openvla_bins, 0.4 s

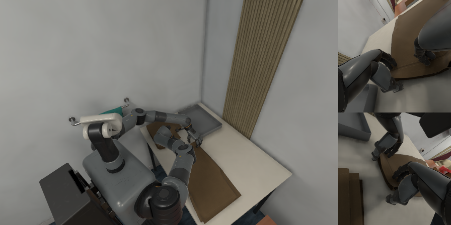R 83 287 1216, 8 77 64, 94 15 -30, 54, tips 17 11 124, 27 82 125, 6 82 124, -16 82 121. L 192 245 1254, 7 77 64, -79 -35 51, 55, tips 17 -11 124, 27 -82 125, 6 -82 124, -16 -82 121. Base. Camera 1034, -8 -76 -64

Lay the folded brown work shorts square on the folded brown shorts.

124 127 129 128 128 128 144 128 128 128 128 128 128 128 128 128 128 128 128 126 127 130 128 128 128 145 128 128 128 128 128 128 128 128 128 128 128 128 128 128 128
